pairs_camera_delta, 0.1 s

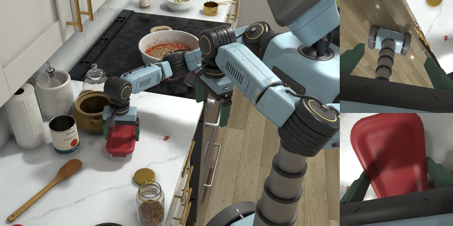R -170 84 1406, -1 78 62, -100 -4 3, 97. L 113 -9 1074, 0 78 63, -46 -56 69, 110. Camera 1007, 0 -78 -63

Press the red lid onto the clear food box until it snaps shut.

R: position x=+0 y=+3 z=+2 rotation rx=+0.1 ry=+0.0 rz=+0.0 grip=-5 | L: position x=+0 y=+0 z=+0
